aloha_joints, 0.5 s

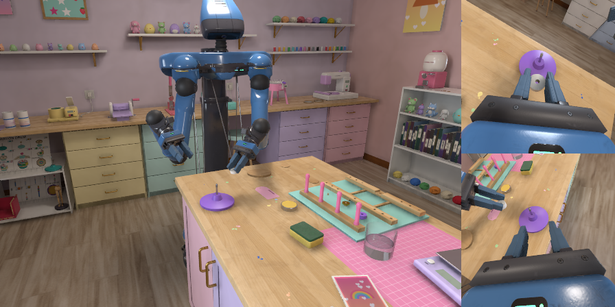R joints 34 22 123 48 -106 148, 554 -341 177, 71 39 -59, 48 -87 0, 44. L joints -25 35 89 30 -82 148, 629 -158 127, 33 -70 -63, -90 -43 0, 30. Torso joints 511. Base. Camera 1719 -574 594, -89 33 -33, 35 94 -1
[-0.429, 0.613, 1.561, 0.527, -1.439, 2.579, 0.32, 0.592, 0.376, 2.152, 0.846, -1.843, 2.581, 0.47, 0.511, 0.000, 0.000, 0.000]

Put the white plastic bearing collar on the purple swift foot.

[-0.461, 0.695, 1.409, 0.545, -1.388, 2.530, 0.00, 0.592, 0.376, 2.153, 0.845, -1.843, 2.582, 0.47, 0.511, 0.000, 0.000, 0.000]
